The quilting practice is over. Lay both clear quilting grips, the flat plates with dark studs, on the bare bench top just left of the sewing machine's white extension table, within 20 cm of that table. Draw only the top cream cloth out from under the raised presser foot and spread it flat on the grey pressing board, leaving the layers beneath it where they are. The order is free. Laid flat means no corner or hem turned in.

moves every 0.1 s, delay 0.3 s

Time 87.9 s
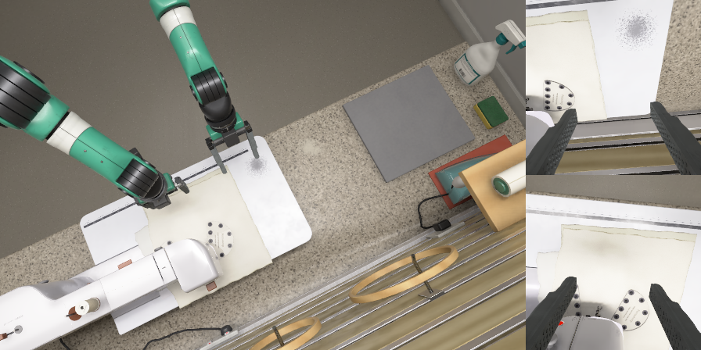C578 R441739284500600500590500544080e404634307 L485738306521588457590500544080e448657382

hold
R501500499 L498497496499501500500
R503500498499500499500 L496491489498504499500
R504502491496500496500e492509504 L493485482496506499500
R504505482492499493500e480520509 L491481478495508499500
R500506473487498491500 L488479476495509499500
R497503468484498489500 L487478476495510499500
R494497467481498488500 L486477476495510499500
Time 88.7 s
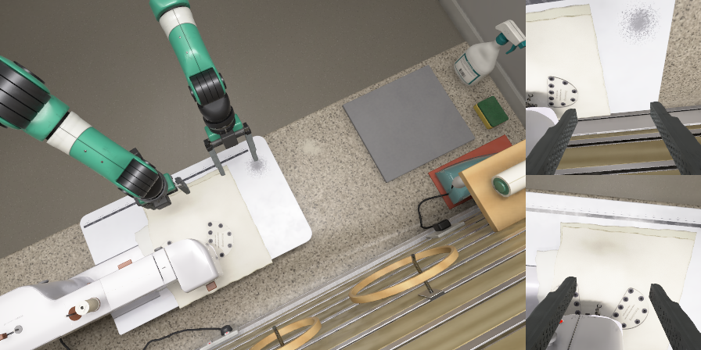C578 R442739283501600499590499544080e404634307 L484735303521587455591500541080e448657382

R490490468480498488500 L486477476494510499500
R486482471480498489500 L485477477494509499500
R483475474480499489500 L485477477494509498500
R479467478480500490500 L484476478494509498500
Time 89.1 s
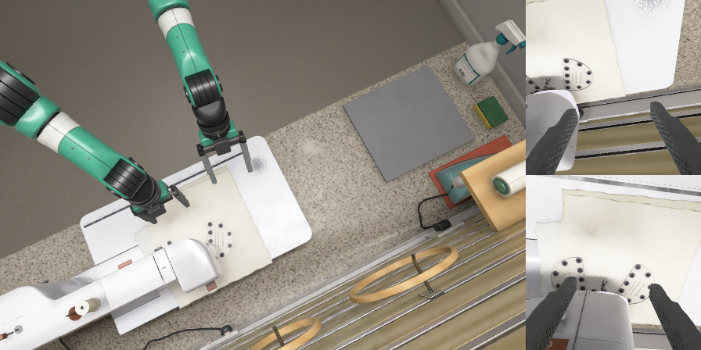C578 R441740273513598483588496547080e393645313 L480728295516584448595501531080e448657381

R476461481479500490500 L483477480494510498500
R474455484479500491500 L483478482494509499500
R473453488480500492500 L484479484495509499500
R475455492483501493500 L486482487496507499500
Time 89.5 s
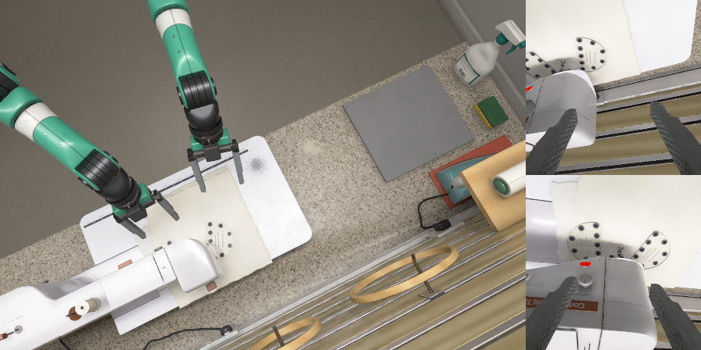C578 R436732264525589462587496549080e377653323 L475720287512580441598501521080e449657380

R479461495486501495500 L489485489496506499500
R485473497490501497500 L492490493
R492485498 L496494496498503500500
R497495499
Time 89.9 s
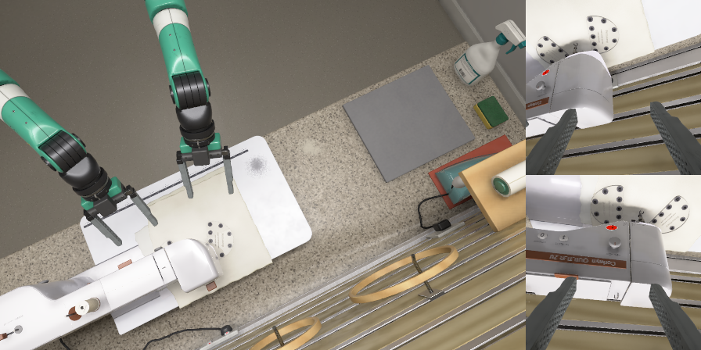C578 R427717260534576444587498550080e362657334 L470713282507576435599500511080e449657379

hold
L500500500500500500500
hold
hold
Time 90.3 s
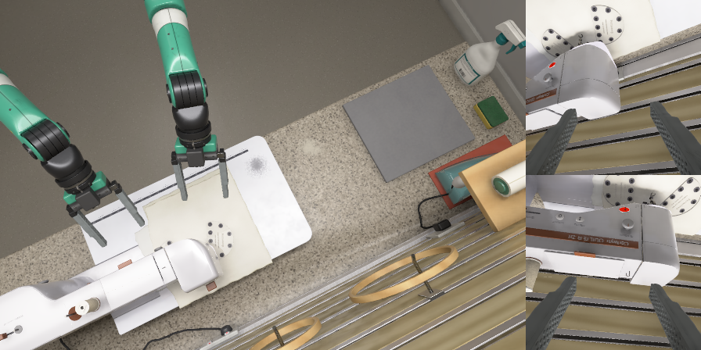C578 R423710259535570437587500549080e357657338 L468710280504574433600500507080e449657379

hold
R500501500 L500502500
R500505500e500505500 L500505500e500505500
R500510500e500511500 L500511500e500511500
R500517500e500518500 L500517500e500518500
R500522500e500523500 L500522500e500523500
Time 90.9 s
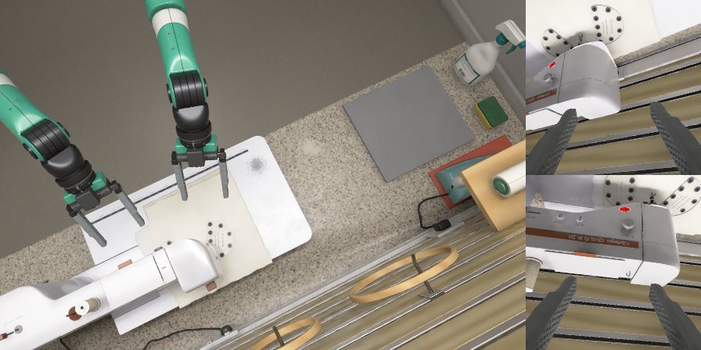C578 R423710259535569437587500549080e357657338 L468710280504574433600500507080e449657379

R500528500e500526500 L500528500e500526500
R500533500e501527500 L500533500e500527499
R500532500e500527500 L500532500e500527499
R500529500e500527500 L500528500e500527500
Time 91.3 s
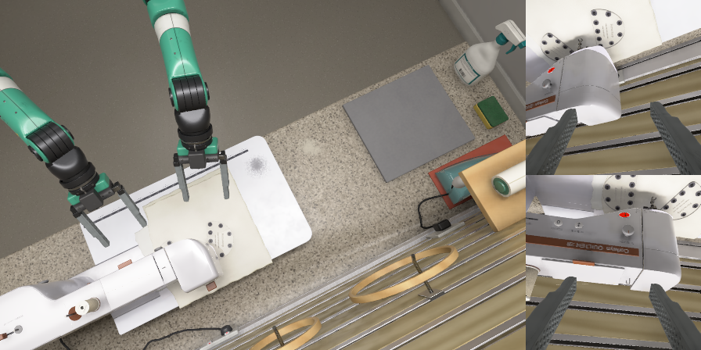C578 R423714259535569437587500549080e357662338 L468714280504574433600500507080e449662379

R500527500e500527500 L500527500e500527500
R500526500e500527500 L500526500e500527500
R500527500e500527500 L500527500e500527500
R500527500e500527500 L500527500e500527500
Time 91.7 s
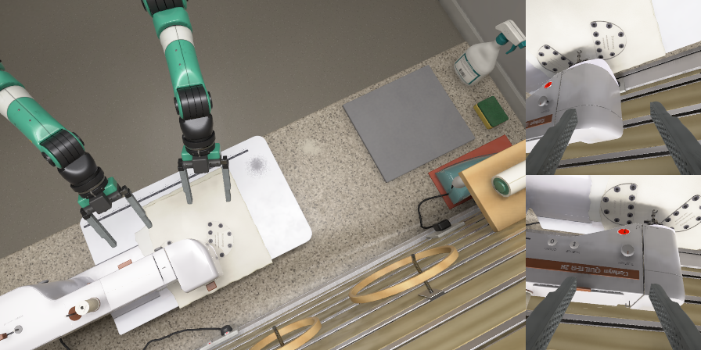C578 R423726259535569437587501549080e358671338 L468726280504574433600500507080e449671379

R500527500e500527500 L500527500e500527500
R500527500e500527500 L500527500e500527500
R500526500e500527500 L500526500e500527500
R500527500e500527500 L500527500e500527500
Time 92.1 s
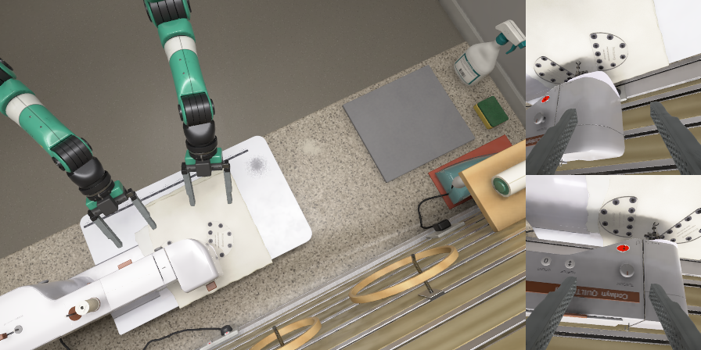C578 R423735259535569437587500549080e358680338 L468735280504574433600500507080e449680379

R500527500e500527500 L500527500e500527500
R500527500e500527500 L500528500e500527500
R500527500e500527500 L500527500e500527500
R500526500e500527500 L500526500e500527500
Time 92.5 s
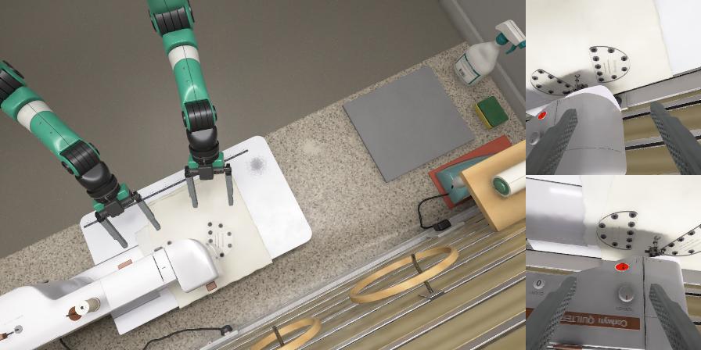C578 R423744259535569437587500549080e358689338 L468744280504574433600500507080e449689379

R500527500e500527500 L500526500e500527500
R500526500e500527500 L500526500e500527500
R500526500e500527500 L500527500e500527500
R500527500e500527500 L500527500e500527500
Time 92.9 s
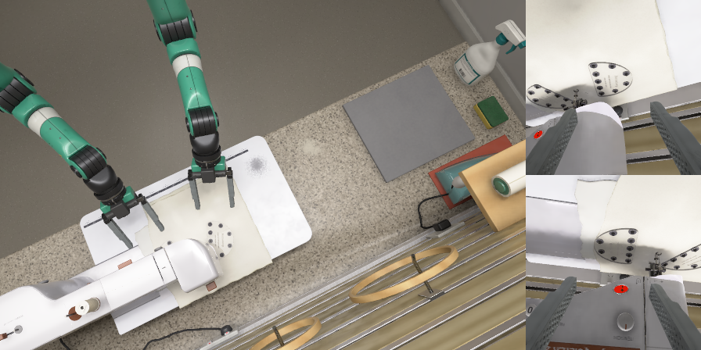C578 R423753259535569437587500549080e358698338 L468753280504574433600500507080e449698379

R500526500e500527500 L500526500e500527500
R500523500e499527501 L500523500e500527501
R500517500e499524501 L500517500e500524501
R500511500e499516501 L500511500e500516501
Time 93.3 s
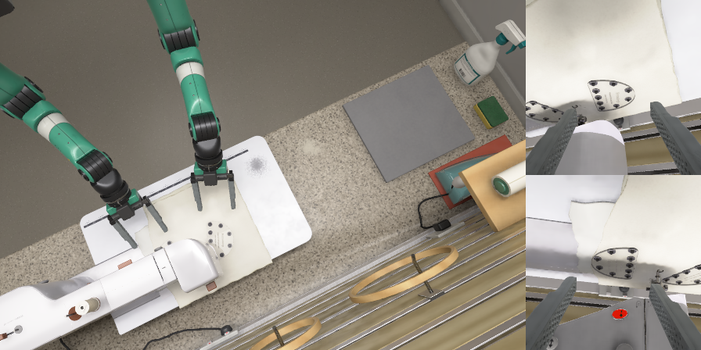C578 R423762259535569437587500549080e358707338 L468762280504574433600500507080e449707379

hold
L500502500
hold
hold
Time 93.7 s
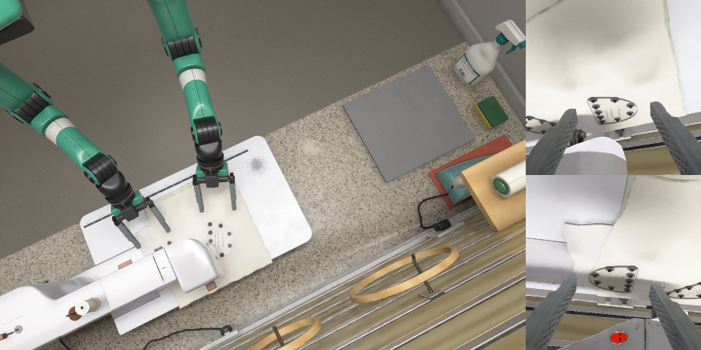C578 R423769259535569437587500549080e357716338 L468769280504574433600500507080e449716379

R506503489499498499500 L501503485502500500500
R512505478498496498500 L502506471504500500500
R517508467498495498500 L503508457507500500500
R519508464497495498500 L503509454508499500500
R516509469498495498500 L502509460508499500500
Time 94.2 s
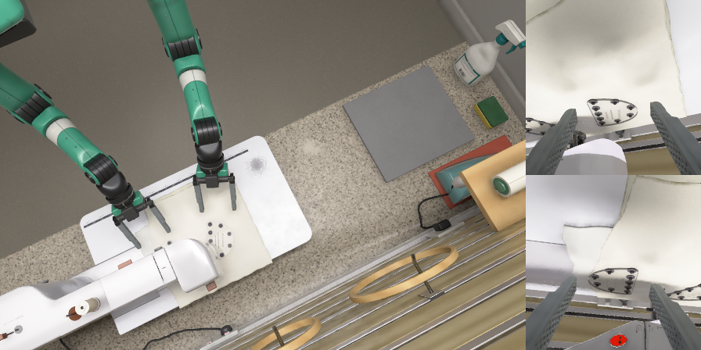C578 R424769259535569437587500549080e358716338 L468769279504574433600500507080e449716378

R514509474498496498500 L502510467507500501500
R509510482 L502510477506500501500
R507510489 L501510485506500501500
R505510494 L500509492
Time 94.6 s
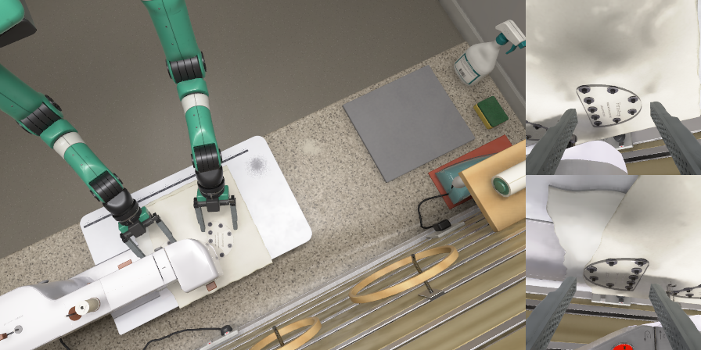C578 R430772247541566437584500554080e365715330 L469772265505580440600500507080e453713361

R503508496 L499507496
L500505498
hold
R500501500
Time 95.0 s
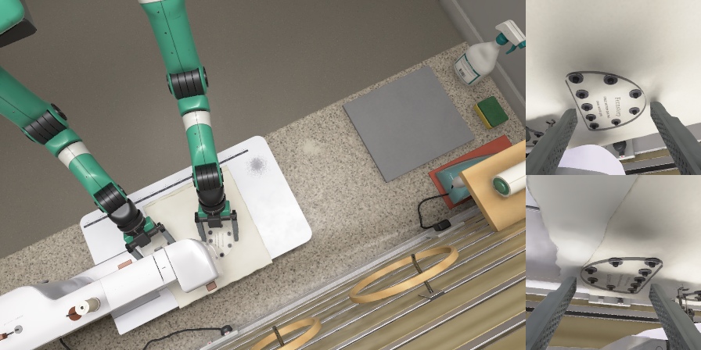C578 R433775242543565438583499556080e369714325 L469776258504584445600500507080e455709350

hold
R500501500500500500488 L500501500500500500490
L500501500500500500490
L500501500500500500490
L500500500500500500490
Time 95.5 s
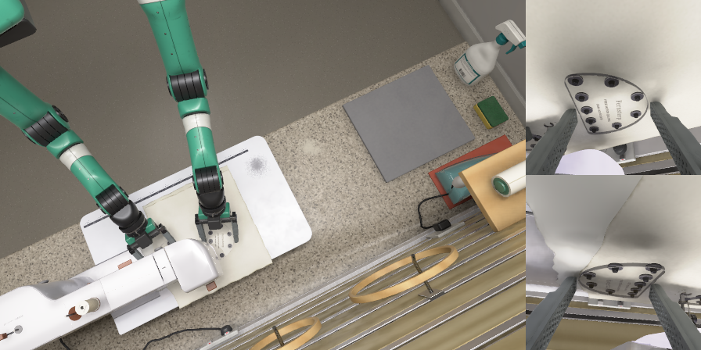C578 R433777242543565438583499556080e370714324 L469777258504584446600500507080e455708349

L500500500500500500490
hold
R500500500500500501492
hold
